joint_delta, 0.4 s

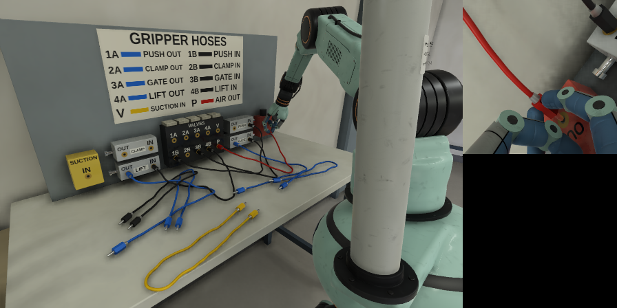R joints 35 54 66 27 40 -53, 592 -369 75, 36 1 -93, 93 0 36, 18, tips 0 27 99, 10 5 142, -13 2 144. Torso joints 281. Base. Camera -160 485 413, 72 -58 -37, -63 -78 -1

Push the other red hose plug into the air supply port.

R500513480496506505485t500501500i490498495m509500497 B500500500
